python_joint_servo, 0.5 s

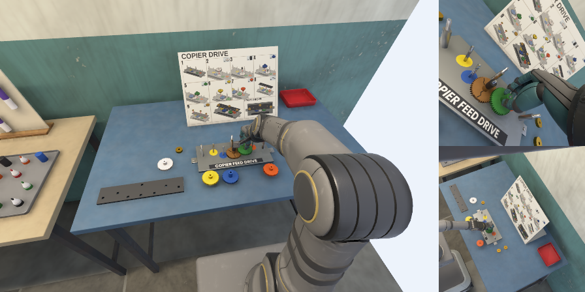R joints 10 2 3 122 13 17 -19, 493 -28 55, 4 -2 -100, 100 1 4, 8, tips 13 28 104, 20 48 105, 5 49 105. Torso joints 441. Base. Head -9 47. Camera 19 146 574, 68 -11 -73, -16 -99 0
arm.servo_j([0.172, 0.039, 0.051, 2.122, 0.233, 0.301, -0.338])
arm.gripper.move(0.008)
arm.move_thumb(0.013, 0.028, 0.104)
arm.move_index(0.020, 0.048, 0.105)
arm.move_middle(0.005, 0.049, 0.105)
torso.move(0.441)
base.move(0.000, 0.000, 0.000)
head.move(-0.161, 0.814)

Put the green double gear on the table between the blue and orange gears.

arm.servo_j([0.168, -0.106, 0.046, 2.070, 0.142, 0.492, -0.243])
arm.gripper.move(0.000)
arm.move_thumb(0.013, 0.035, 0.102)
arm.move_index(0.020, 0.046, 0.104)
arm.move_middle(0.005, 0.044, 0.103)
